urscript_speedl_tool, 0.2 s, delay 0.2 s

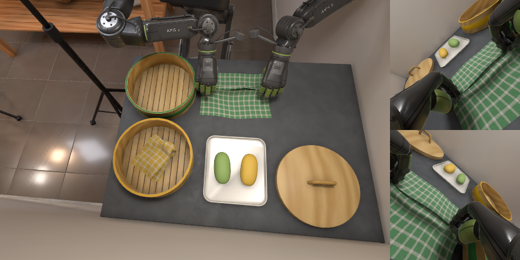R 28 708 415, 0 100 -3, -3 -3 -100, 0, tips 16 43 121, 21 57 125, 4 58 124, -12 55 122, -28 57 109. L 221 708 401, -2 100 -2, 25 3 97, 0, tips 16 -43 122, 21 -57 125, 4 -57 124, -13 -54 121, -28 -56 110. Base. Camera 742, -4 94 33, 100 4 0

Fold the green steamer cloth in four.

speedl(in_tool([0.006, -0.001, -0.022, 0.07, -0.01, 0.00]), a=5) # right
rq_move(255) # right
set_thumb([0.000, 0.000, 0.000]) # right
set_index([-0.003, -0.006, -0.003]) # right
set_middle([0.000, -0.006, 0.002]) # right
set_ring([0.000, -0.005, 0.000]) # right
set_little([0.000, -0.005, 0.000]) # right
speedl(in_tool([-0.002, 0.002, -0.014, -0.08, -0.02, -0.02]), a=5) # left
rq_move(254) # left
set_thumb([0.000, 0.000, 0.000]) # left
set_index([0.000, 0.000, 0.000]) # left
set_middle([0.000, 0.005, 0.000]) # left
set_ring([0.000, 0.000, 0.000]) # left
set_little([0.000, 0.000, 0.000]) # left
set_base([0.000, 0.000, 0.00])
